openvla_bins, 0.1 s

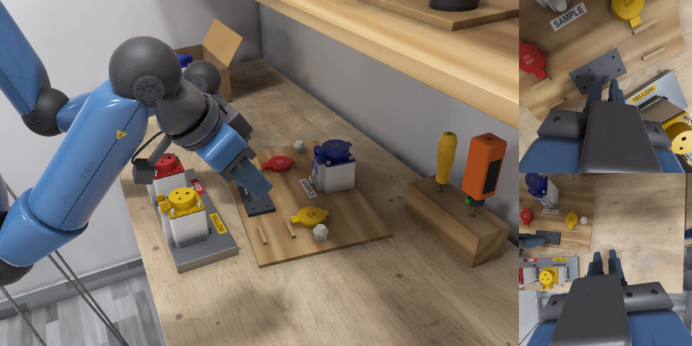R -5 15 644, 52 54 66, 50 43 -75, 15. L -33 9 998, 35 85 39, -39 51 -77, 17. Base. Camera 614, -7 -84 -54

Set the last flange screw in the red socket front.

128 128 128 128 128 128 41 130 128 132 128 128 128 46 128 128 128
